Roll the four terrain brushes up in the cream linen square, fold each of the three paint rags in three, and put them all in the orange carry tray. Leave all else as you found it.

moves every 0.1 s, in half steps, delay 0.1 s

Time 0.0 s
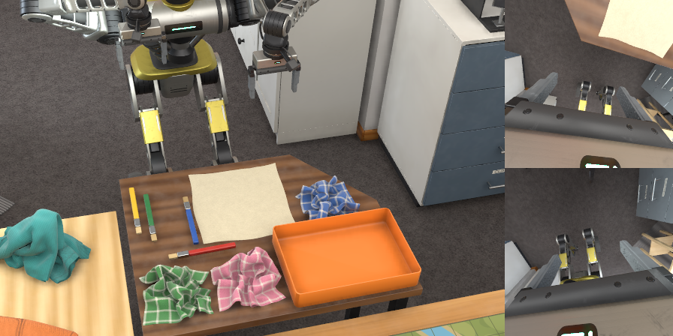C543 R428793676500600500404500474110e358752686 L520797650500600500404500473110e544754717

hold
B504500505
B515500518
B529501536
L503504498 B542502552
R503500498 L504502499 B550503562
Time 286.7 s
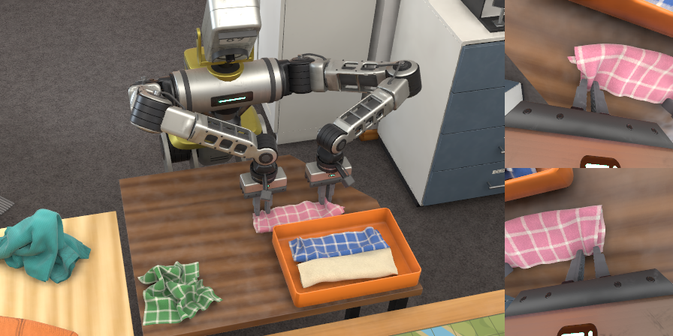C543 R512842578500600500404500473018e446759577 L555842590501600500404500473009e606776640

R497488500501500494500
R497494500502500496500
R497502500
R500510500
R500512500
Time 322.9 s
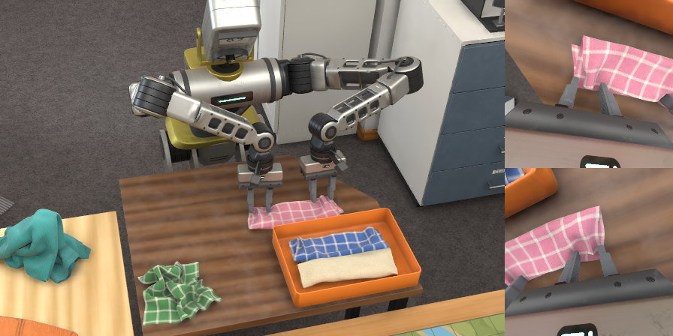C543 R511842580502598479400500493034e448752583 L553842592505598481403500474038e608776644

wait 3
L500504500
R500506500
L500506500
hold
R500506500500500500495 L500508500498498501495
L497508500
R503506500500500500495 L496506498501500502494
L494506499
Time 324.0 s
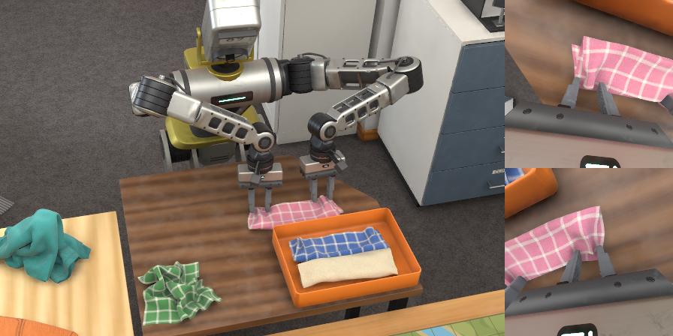C543 R511842580501598479400500493024e449752583 L553842592506598480404500473027e608776644

R504506499503498500495 L494508499501500502495
L494508499
R503506498500500500495 L493506497501500502494
R503506498 L493508497
R504506499500500500495 L494508499501500502495
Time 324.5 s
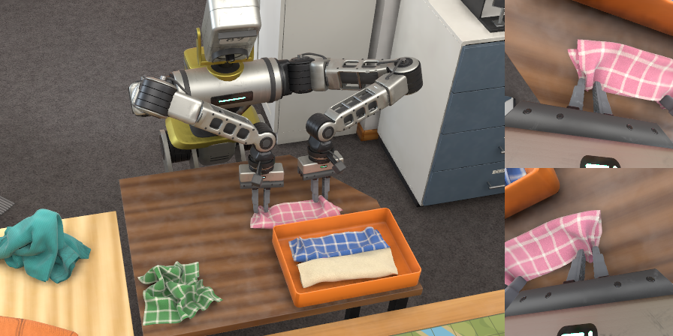C543 R512842580501598479400499492015e449752583 L552842591506598481404500473017e607776643

L494508499
R503506500502500499497 L494506499501500502496
L493506497
R502506499502500499495 L493508497498500501495
L493508500
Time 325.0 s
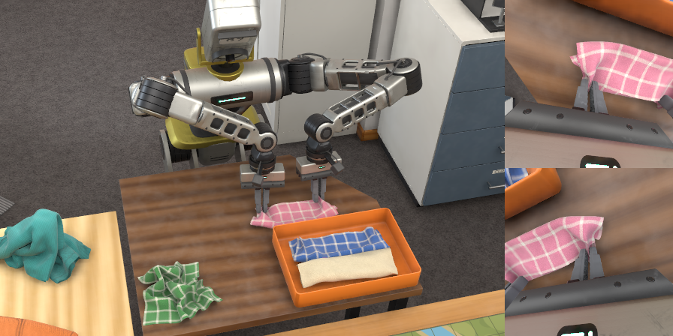C543 R512842580502598479400500493003e450752583 L551842591505598481404500473004e607776641

R502506499 L494508499501502502500
R503508500 L496506501
L497506500
hold
hold
hold
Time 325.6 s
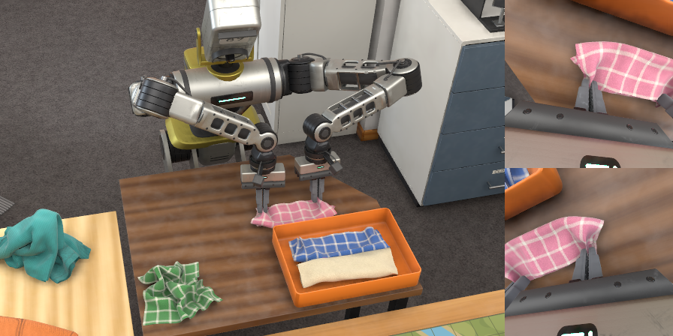C543 R513842580502598479400500493003e450753582 L550842591505598480404500474004e606776641

hold
R500504500501498502500 L500502500
R500498500501496502500 L500498500500500500500
R500488500500492500500 L501486502
R499478498500490500500 L501474502
R499470498500490500500 L504468499
R500468497500490500500 L506468498
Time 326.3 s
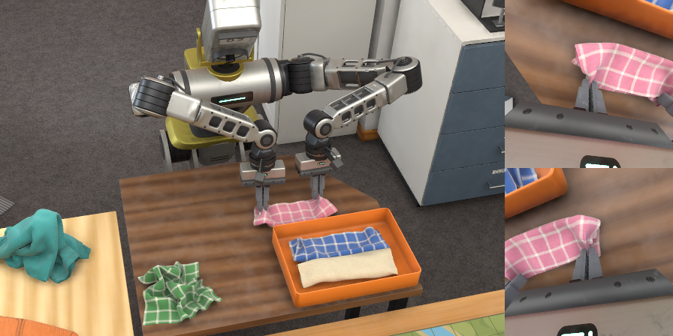C543 R513839579502598479401500487003e448752583 L550838591505598480404500474004e606775642

R504466495500490500500 L509466496500498500500
R504464492500490500500 L511464495
R504470495500492500500 L509472496
R502480496500494500500 L507480495
R502490496 L503490498
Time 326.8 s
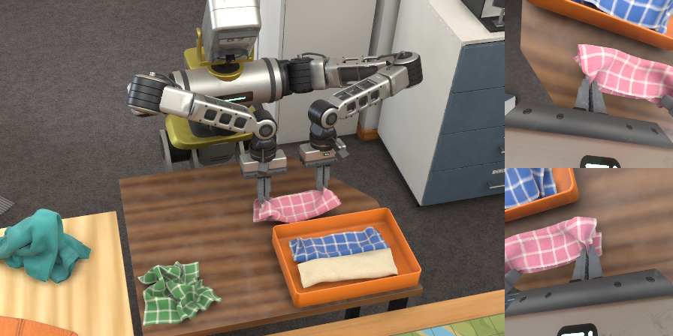C543 R513830578504598480402500479003e444750583 L552830590505598480404500473004e607772644

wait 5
L500502500
hold
hold
hold
R502492499500498500500 L502492496
